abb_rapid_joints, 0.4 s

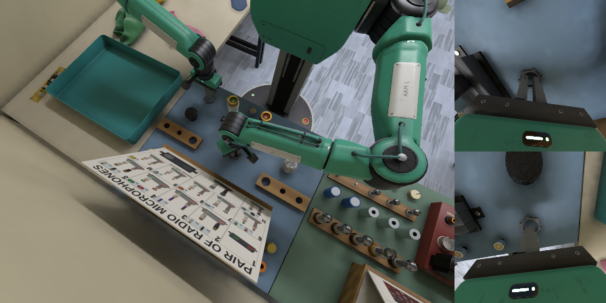R joints 98 52 -120 139 -105 71 -91, 364 -208 33, 1 0 -100, -1 -100 0, 0. L joints 85 20 -102 101 83 -78 142, 521 13 16, 0 1 -100, 86 -51 0, 11. Torso joints 581. Base. Camera 735 149 745, -26 -21 -94, -54 84 -4
T_ROB_R: MoveAbsJ [98.0,51.9,-119.6,139.1,-105.5,71.4,-90.9], vmax, fine, tool0;
T_ROB_R: g_MoveTo 0.0;
T_ROB_L: MoveAbsJ [85.5,19.9,-101.8,101.4,82.5,-78.2,142.4], vmax, fine, tool0;
T_ROB_L: g_MoveTo 10.8;
Set_torso [581.0];
Set_base [0.0,0.0,0.0];

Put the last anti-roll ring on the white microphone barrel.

T_ROB_R: g_MoveTo 0.3;
T_ROB_L: MoveAbsJ [87.2,20.4,-100.2,102.5,84.3,-80.0,141.9], vmax, fine, tool0;
T_ROB_L: g_MoveTo 15.0;
Set_base [0.3,-0.1,0.0];
